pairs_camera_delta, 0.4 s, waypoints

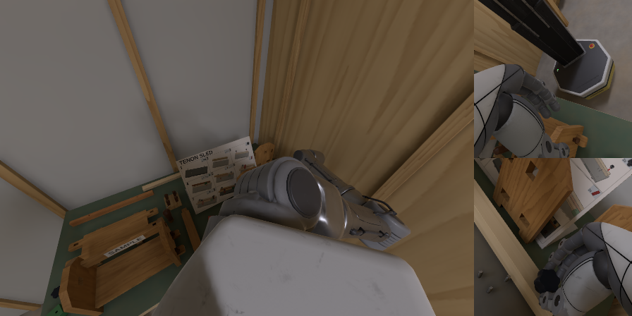R 251 125 893, 1 75 66, -82 -37 43, 25, tips 15 31 133, 25 75 135, 6 70 134, -11 46 60. L -520 356 288, -27 58 76, -95 -28 -12, 44, tips 14 -21 134, 25 -81 135, 7 -81 136, -11 -44 71. Base. Head -75 42. Camera 1597, 0 -75 -67

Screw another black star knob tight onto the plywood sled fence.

R: position x=-1 y=+2 z=-4 rotation rx=+0.5 ry=+37.7 rz=+33.7 grip=-15 thumb thumb_x=+1 thumb_y=+35 thumb_z=-16 index index_x=-2 index_y=-21 index_z=-7 middle middle_x=+0 middle_y=-13 middle_z=-5 ring ring_x=+0 ring_y=-1 ring_z=+1 | L: position x=+0 y=+0 z=+0 grip=-1 thumb thumb_x=+0 thumb_y=+0 thumb_z=+0 index index_x=+0 index_y=-1 index_z=+0 middle middle_x=+0 middle_y=+0 middle_z=+0 ring ring_x=+0 ring_y=+0 ring_z=-1 | base forward=+0 left=+0 turn_left=+0.0
